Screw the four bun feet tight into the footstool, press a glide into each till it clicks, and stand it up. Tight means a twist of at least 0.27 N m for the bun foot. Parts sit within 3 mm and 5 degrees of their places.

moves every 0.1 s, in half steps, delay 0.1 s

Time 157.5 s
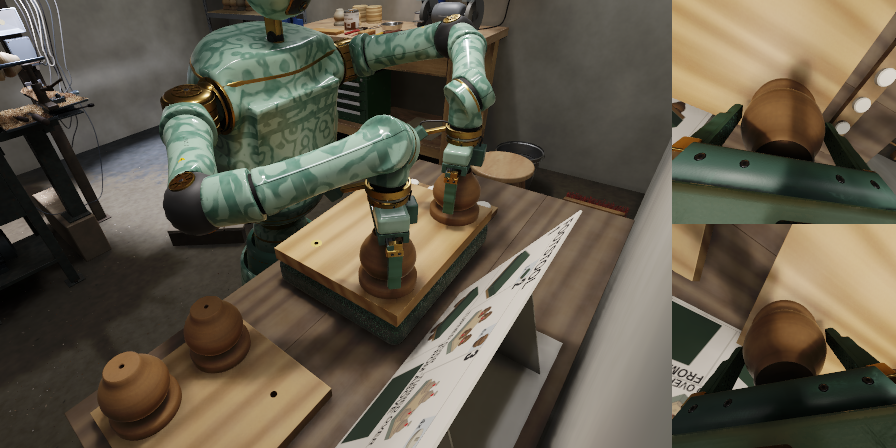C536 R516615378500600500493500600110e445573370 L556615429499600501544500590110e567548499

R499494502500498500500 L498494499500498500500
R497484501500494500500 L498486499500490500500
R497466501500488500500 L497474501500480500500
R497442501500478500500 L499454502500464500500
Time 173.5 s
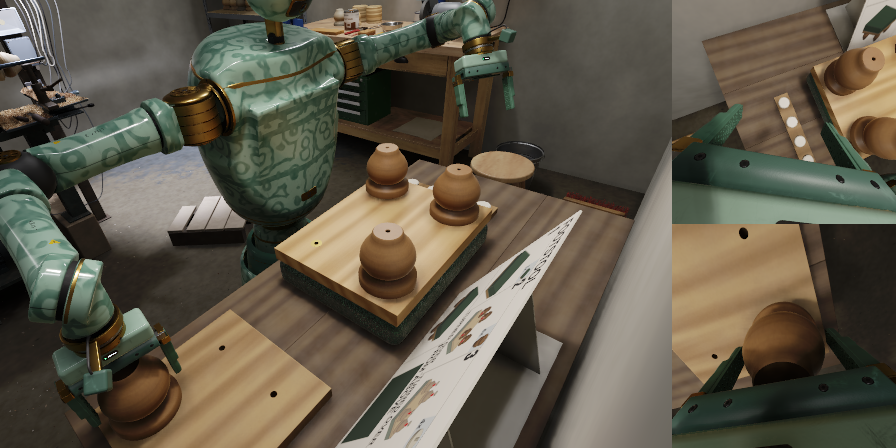C536 R417633331500600500426500433110e370567385 L584587475513587453404500474110e570557571

hold
hold
R500498500500500500460
R500500500500500500460
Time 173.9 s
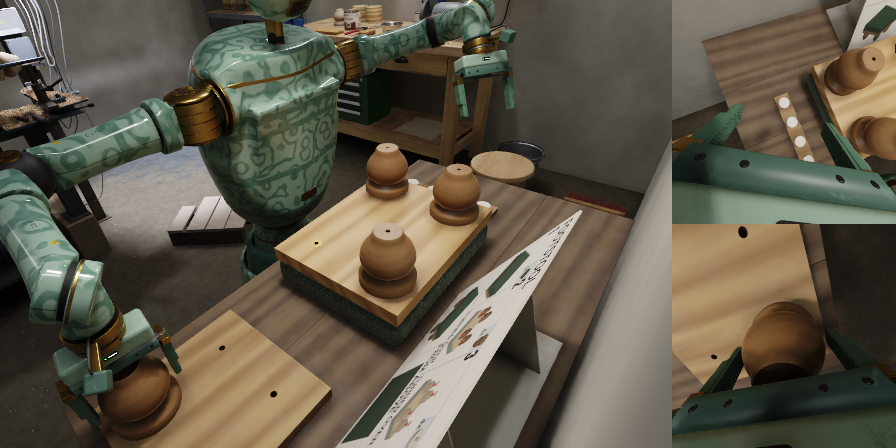C536 R417633331500600500426500433098e370567385 L584587475513587453404500474110e570557571

R500500500500500500460
R500500500500500500490
R500498500500500500490
R500494500500500500490 L494500498502500501500
R499484502 L486500498504498501500
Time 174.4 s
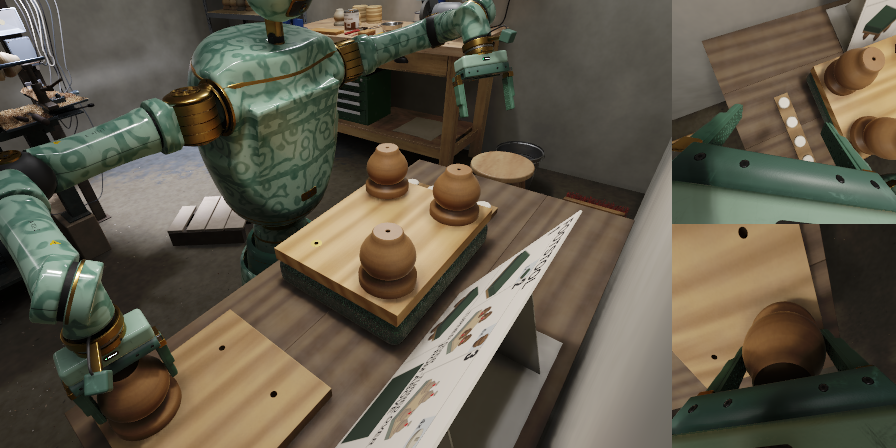C536 R417633331499600500426500433096e370567385 L583587475513588454404500474110e570556570

R497466501500496500500 L475500494506496502500
R499446502500490500500 L461502489507494504500
R500416500500472500500 L451504484509492505500
R501390503500450500500 L443504481511492506500
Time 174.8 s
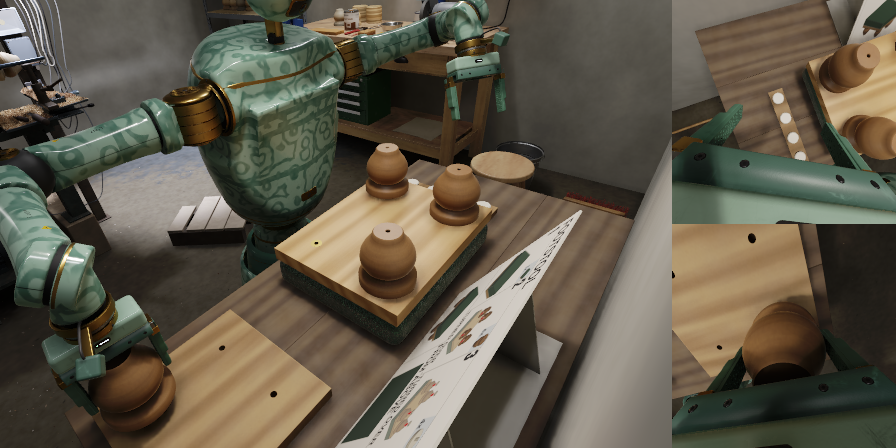C536 R417621331500600500433500426096e370566386 L575588472513590459405499469110e572554565

R511386516498436499500 L439502482513492506500
R528398537500430500500 L439504482515492507500
R550434561499434502500 L439504482515492507500
R569470579500440500500 L439504480513492506500
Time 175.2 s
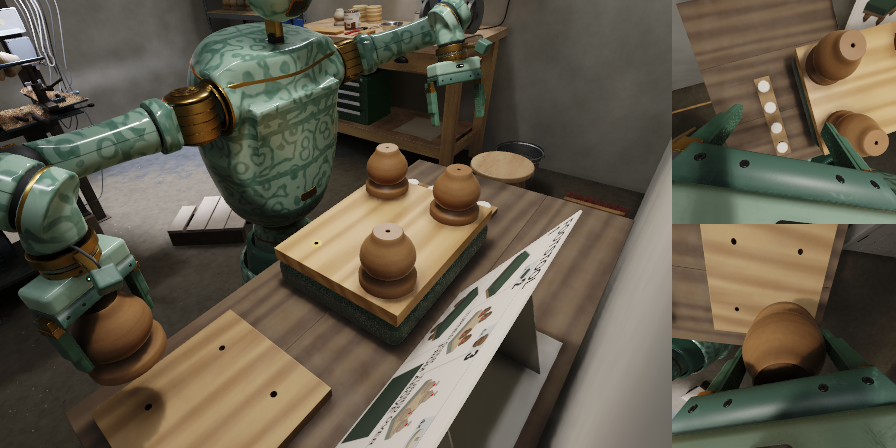C536 R423601338500600499476499403096e371564385 L562589468511595470407499463110e575550554

R574492590502444501500 L439502480513492506500
R575502592502448501500 L439502482513492506500
R577506593502450501500 L439504482512490508500
R577506593501450498500 L439504482512490508500
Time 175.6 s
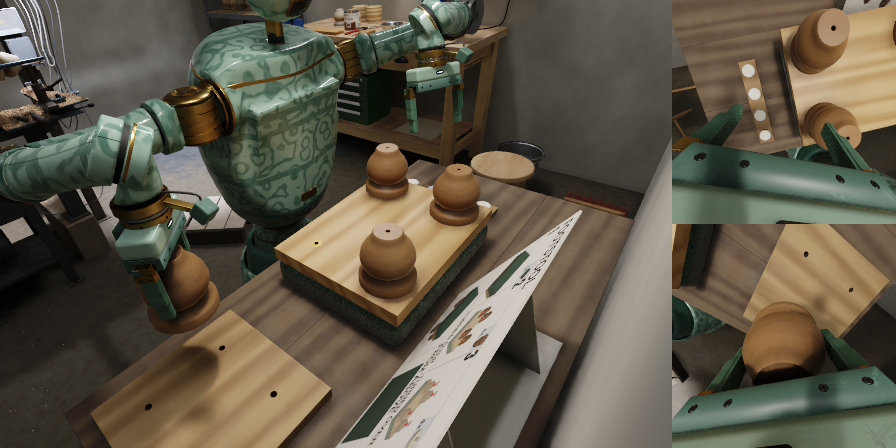C536 R440601357499600499516500401096e375564382 L549589464508598480410498456110e576546540

R576506595501450498500e544494468 L437504481515492507500
R576506595502450501500 L437502481513492506500
R577504593502450501500 L437502481513492506500
R576506590501452498500e575482464 L440504482512492508500
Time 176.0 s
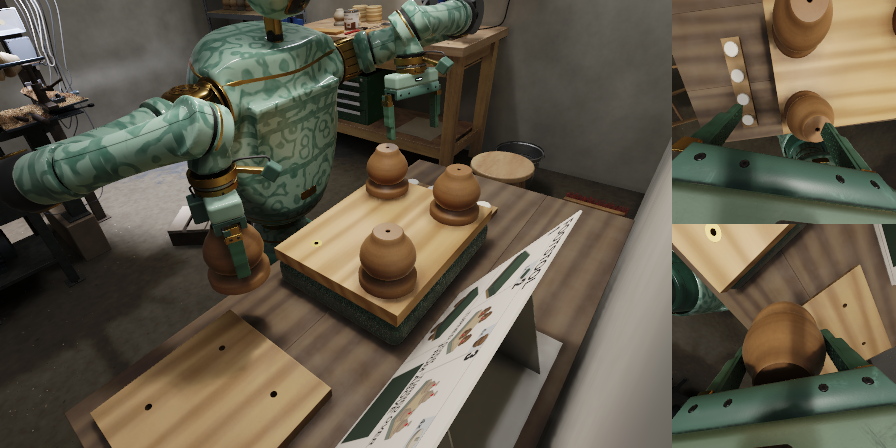C536 R455602375499600499547500412096e383563376 L536590460505599490413499451110e574543528

R568504581501458498500e573480469 L447502482510492508500
R555500569500464500500e576488474 L454500487509494505500
R538502550502474501500 L467500491507496504500
R525500532503484499500 L480500496
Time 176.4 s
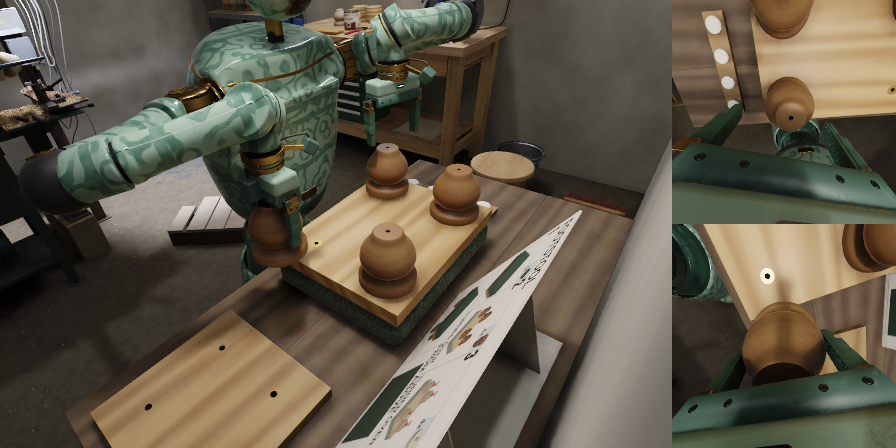C536 R469604391499600499572500431096e402561368 L525591457501600499416500446110e571542513

R513498519501490498500 L488500498502498501500
R505498510
hold
hold
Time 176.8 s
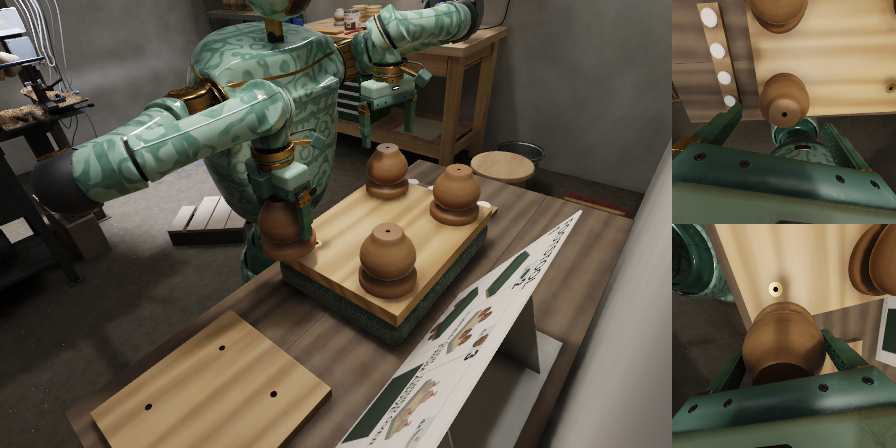C536 R471604394500600500575500434096e405561368 L524591456501600500417500445110e570542511

hold
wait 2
R509500511 L497518501
R519502525 L497540501
R531506540 L502560501
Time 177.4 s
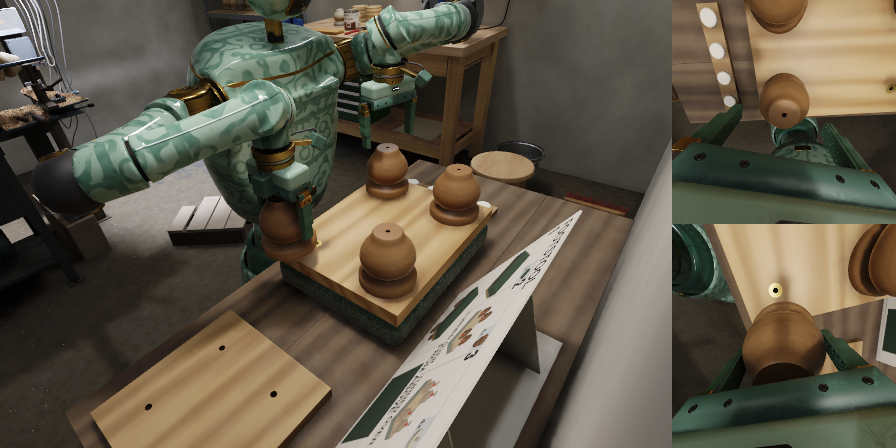C536 R473605395500600500575500434096e409561367 L523594456501600500417500445110e571545511

R539508547 L502572501
R539512547 L499568502
R532514538 L497556501
R516512522 L497538501
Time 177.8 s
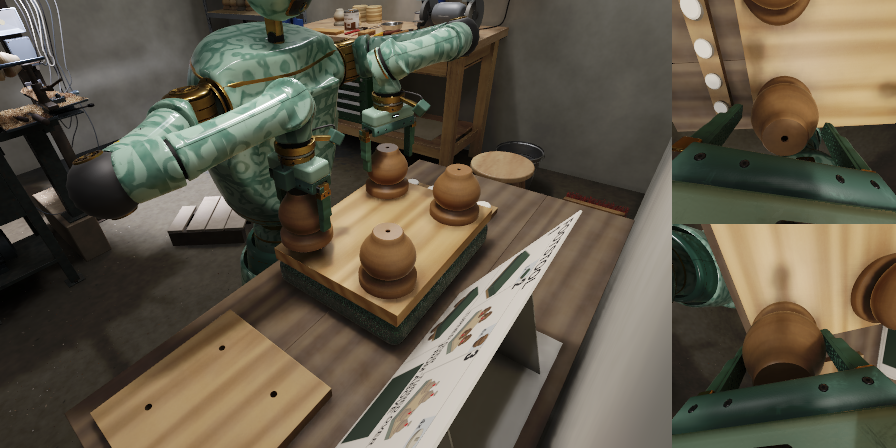C536 R481608405500600499575500434096e422562366 L524608456501600500417500445110e572553510

R504508508 L499522502
R499504502 L500510500
hold
hold
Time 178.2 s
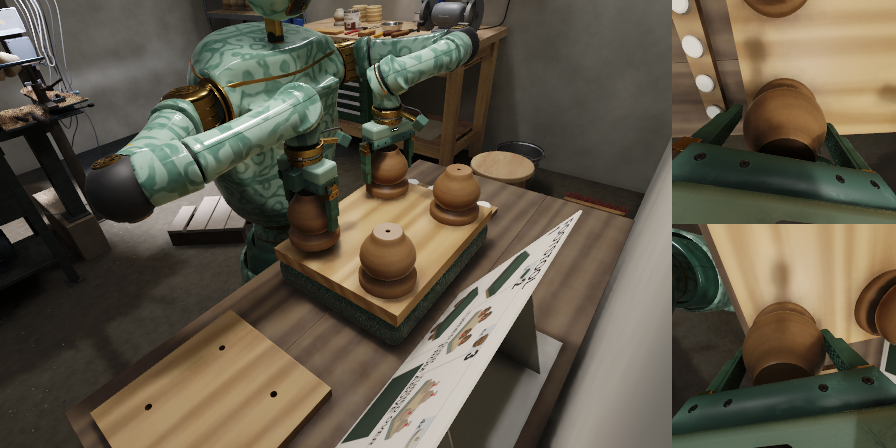C536 R483610406500600500575500434096e423563366 L524613456501600500417500445110e573555509

hold
R497498501
R500504500
R500508500
R499508502
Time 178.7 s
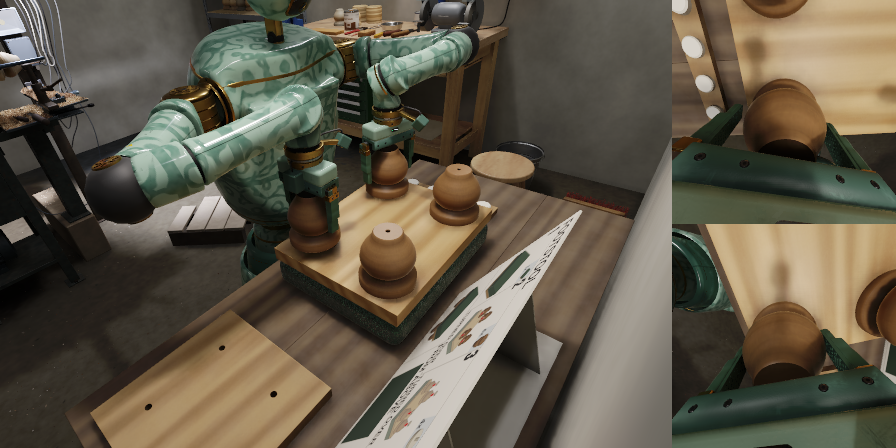C536 R483611406500600500575500434096e423564366 L524613456501600499417500445110e573555509

R499508502
R499508502
R499508502
R500508500
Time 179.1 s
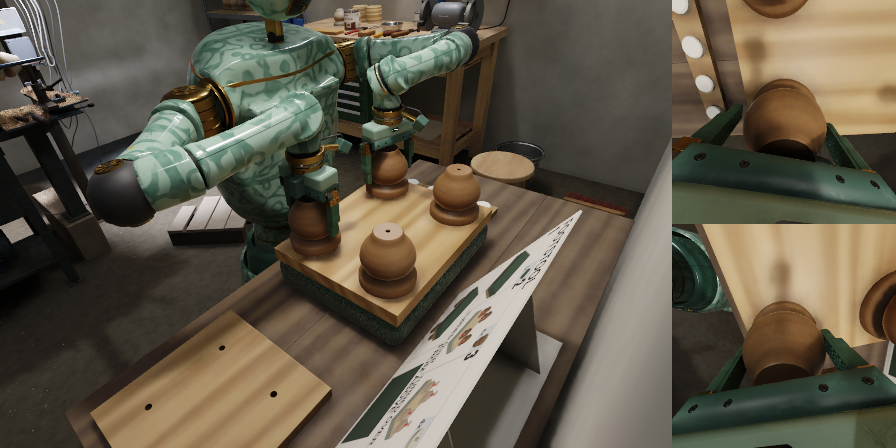C536 R483613406500600500575500434096e423565366 L524613456501600499417500445110e573555509

R499496502
hold
hold
hold
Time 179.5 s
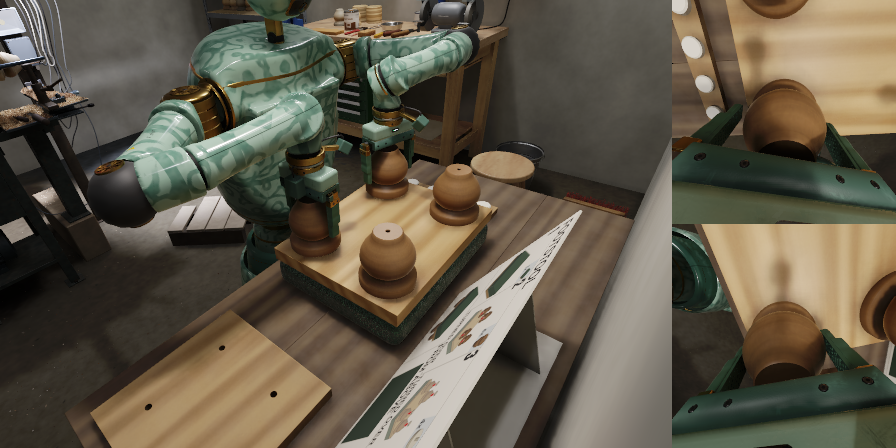C536 R483613406500600500575500434096e423565366 L524613456501600499417500445110e573555509

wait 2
L499498502500500500460
R498496499 L499498502500500500460
R498496499500500500500 L499500502500500500460
L501498503500500500490
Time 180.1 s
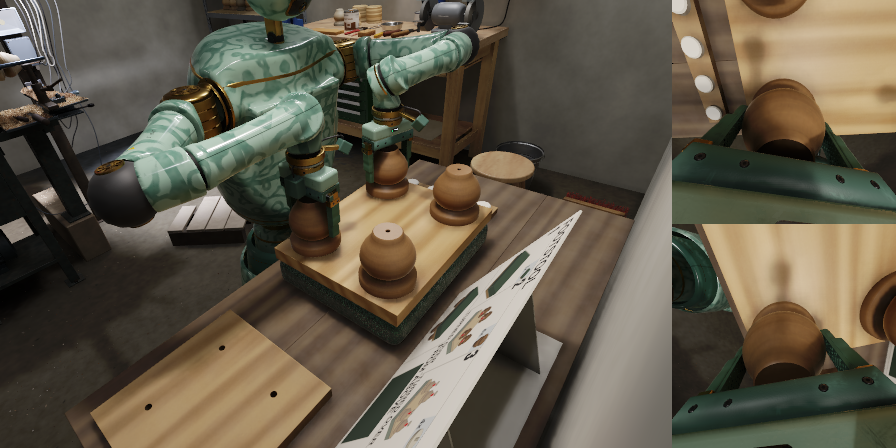C536 R483613407500600500576500434096e423565366 L523613456500600499417500445096e573555509

R498496499500502500500 L501498503500502500490
R498496499500534500500 L501500503500534500490
R498498499500574500500 L499500502500574500500
R498496499500594500500 L501500503501594498500
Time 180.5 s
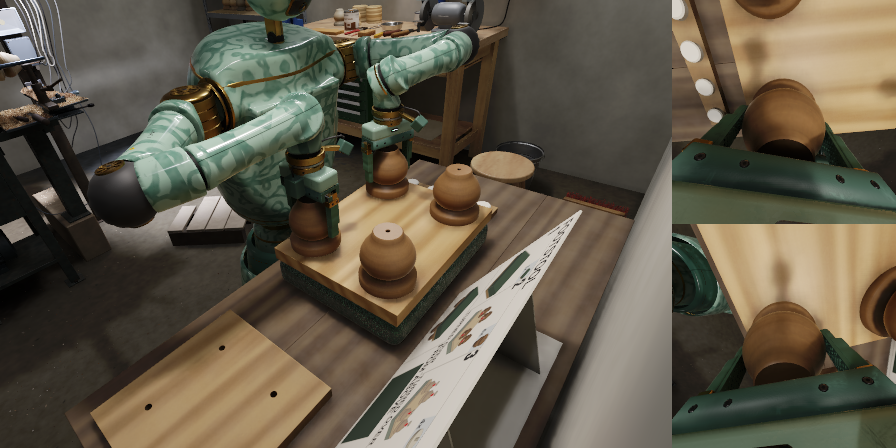C536 R483613407500600500568500427096e424566366 L523613456500600499411500454096e573555509

R498496499500600500500 L501500503501598498500
R498496499500600500500 L501500503501600498500
R497496501500600500500 L503500503499600497500
R497496501500600500500 L503498503499598497500
